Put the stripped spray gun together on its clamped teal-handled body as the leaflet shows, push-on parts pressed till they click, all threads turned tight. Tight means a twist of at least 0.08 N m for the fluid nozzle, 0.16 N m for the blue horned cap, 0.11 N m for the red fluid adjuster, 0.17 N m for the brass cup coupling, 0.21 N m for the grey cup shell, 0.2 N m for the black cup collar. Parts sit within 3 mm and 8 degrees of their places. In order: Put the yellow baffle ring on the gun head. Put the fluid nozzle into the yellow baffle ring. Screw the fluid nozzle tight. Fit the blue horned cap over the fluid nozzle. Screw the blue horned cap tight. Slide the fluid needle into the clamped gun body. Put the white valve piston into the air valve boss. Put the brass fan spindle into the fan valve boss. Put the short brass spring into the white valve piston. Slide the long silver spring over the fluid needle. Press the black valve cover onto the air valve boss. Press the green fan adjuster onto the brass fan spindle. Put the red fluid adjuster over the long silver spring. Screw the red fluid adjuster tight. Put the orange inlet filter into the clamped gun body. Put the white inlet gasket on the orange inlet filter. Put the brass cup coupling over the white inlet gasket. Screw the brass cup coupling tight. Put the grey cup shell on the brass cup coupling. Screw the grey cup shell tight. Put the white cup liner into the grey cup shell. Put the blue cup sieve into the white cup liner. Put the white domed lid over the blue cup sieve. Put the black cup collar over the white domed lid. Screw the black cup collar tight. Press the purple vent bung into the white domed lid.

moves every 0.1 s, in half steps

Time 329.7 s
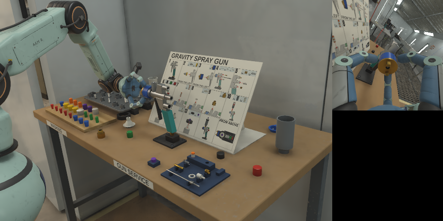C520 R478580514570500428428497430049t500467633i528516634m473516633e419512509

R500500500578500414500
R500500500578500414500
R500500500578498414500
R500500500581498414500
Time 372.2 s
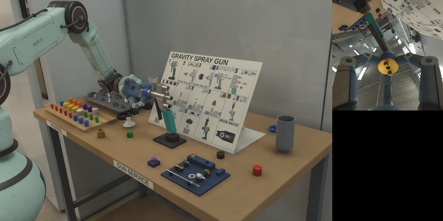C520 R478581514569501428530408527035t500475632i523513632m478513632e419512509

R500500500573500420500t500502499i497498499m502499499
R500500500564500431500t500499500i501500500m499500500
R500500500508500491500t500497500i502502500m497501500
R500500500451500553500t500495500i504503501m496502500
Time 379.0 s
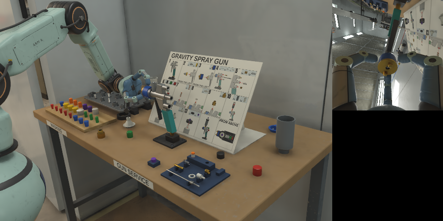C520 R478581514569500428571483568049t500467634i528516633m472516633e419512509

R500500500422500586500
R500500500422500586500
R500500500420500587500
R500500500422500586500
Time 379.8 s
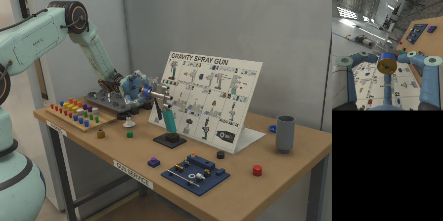C520 R478581514569501428497600498049t500467634i528516633m472516633e419512509

R500500500423500584500
R500500500420498587500
R500500500420498587500
R500500500422500586500
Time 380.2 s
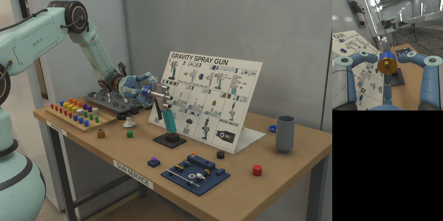C520 R478581514569501428443561446049t500467634i528516633m472516633e419512508

R500500500422500586500
R500500500422500586500
R500500500423498584500t500505499i496497499m504497499
R500500500423498584500
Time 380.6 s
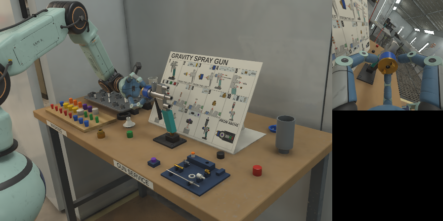C520 R478581514569501428429479432047t500468633i528516633m473516633e419512509

R500500500427500580500
R500500500453500550500t500502500i496498500m504498500
R500500500484500518500t500504499i498499499m502499499
Rt500506498i495497497m505498498
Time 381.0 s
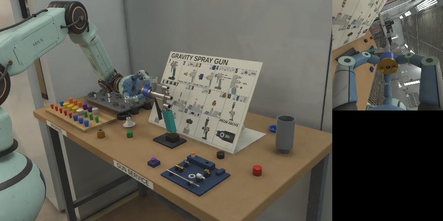C520 R478581514569500428447433449039t500473633i524514633m477513632e419512509

Rt500508497i492495495m507496496
R500500500505500494500i491495495m508496496
R500500500532500464500t500508496i489493494m510495494
R500500500562500432500t500508496
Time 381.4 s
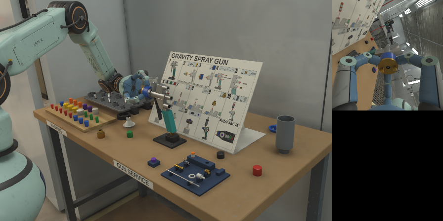C520 R478581514569500428440445442036t500475632i523513632m478513632e419512509

R500500500574500419500t500509495m510494494
R499500501577500416500t500510495i487493493m511493494
R497500500576502417500t500511494i485492491m512492492
R497500500577502416500
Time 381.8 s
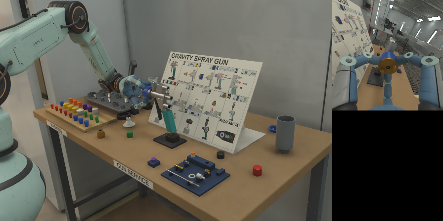C520 R478581514569501428430527433035t500475632i523513632m479513631e419512508

R497500500577500416500i486493492m511492493
R497500500577500416500t500510495
R497502500577502416500i487494493m510493494
R499502501577502416500
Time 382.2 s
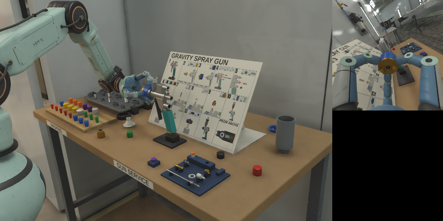C520 R478580514569500428470591471035t500475632i523513632m478513631e419512508

R500502500576500417500t500510495i488494494
R500502500577500416500m509494495
R499502501578500417500t500509495
R499502501578500417500i489495494
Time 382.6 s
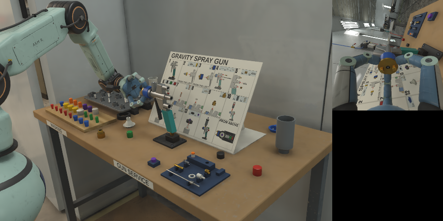C520 R478580514569500428530591529035t500475632i523513632m478512631e419512508

R499502501578502414500m509495495
R499502501578502414500
R500502500576500417500
R500502500576500417500
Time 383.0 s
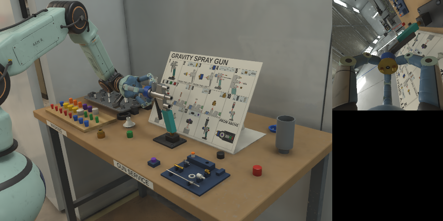C520 R478580514569500427570527566035t500475632i523513632m478513631e419512508

R500502503578500414500
R500502503578500414500
R500502503577500416500
R500502503576500417500
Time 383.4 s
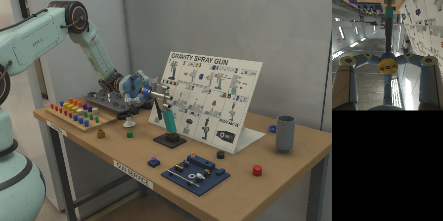C520 R478580514569500427560444557035t500475632i523512632m478514632e419512508

R500500503578500414500
R500500503580500413500i488498495m508491495
R500500500578500414500i487500495m506488495
R499500499573500420500i487502495m504483494
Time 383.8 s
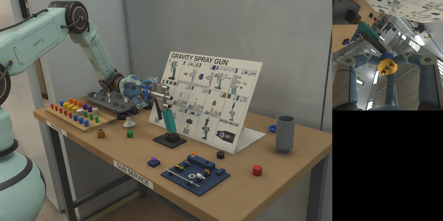C520 R478581514569501427509401507036t500475632i523510631m480518632e419512508

R499500499545500449500
Ri487502495m504485494
R499502499504500496500m503483495
Ri491498496
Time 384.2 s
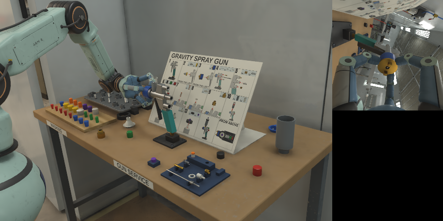C520 R478580514569501428487402487036t500474632i521514631m481519632e419512508

Rm502482494
Rt500507497i494498498m503489496
R499502499501500499500t500502499i498499499m501496499
R499502499503500497500t500499500i501501500m499501500
Rt500497500i502502500m497501500
Rt500495500i503503500m495502500
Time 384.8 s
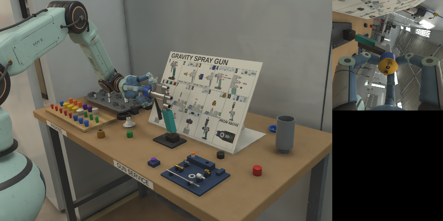C520 R478581514569501428486402486040t500473632i523515632m480520632e419512508

Rt500494501i505502501m493500501
Rt500496501i505501502m494498501
R499500501i503500501m496496501
R489500512i501499500
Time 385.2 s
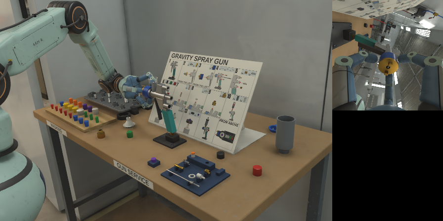C520 R478581514569501428486402486049t500467633i528517633m474518633e419512508

R477498525t500506499i495496499m504495500
R471492533t500512499i490493499m509493499
R474482533503500500500m510493500
R489452522514498499500i490494500m509494500
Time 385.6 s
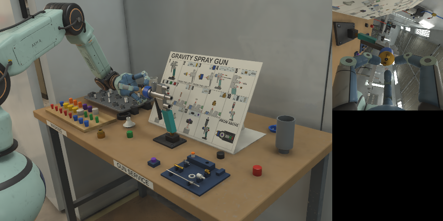C520 R473579520569501428486402485030t500477632i521511633m480512633e415513510

R507422507525496498500t500504500i496498500m504497500
R526400488540496498500i496498500m504498500
R541392475549498498500t500502500
R550390464554500500500t500503500i498499500
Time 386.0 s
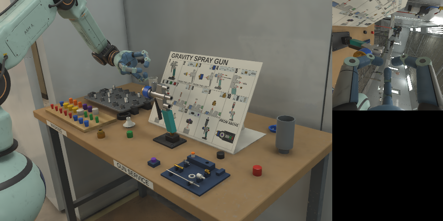C520 R478559519571520432485410458020t500481633i515509633m485509633e414489499

R557396457554504500500t500502498i496498497m505497497
R562404448555506501500t500502500i499500500m500500499
R567412436558508501500m499500500
R568432424561512503500
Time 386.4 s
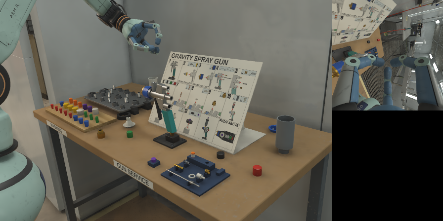C520 R491539508568547444484435426015t500483632i513508632m487508632e415467476

R571450411567516506500
R566482401569520510500
R556512397566524513500
R546536397562526515500
